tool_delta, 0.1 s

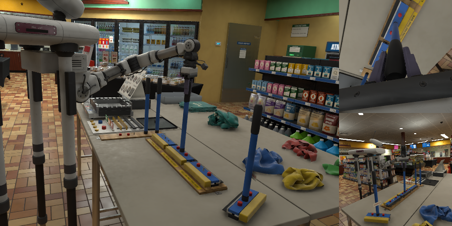R 106 211 1349, -1 100 -1, -44 -1 -90, 29. Base. Camera 583, 2 24 97, 100 -6 0

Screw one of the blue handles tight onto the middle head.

R500500504500500563471 B500500500
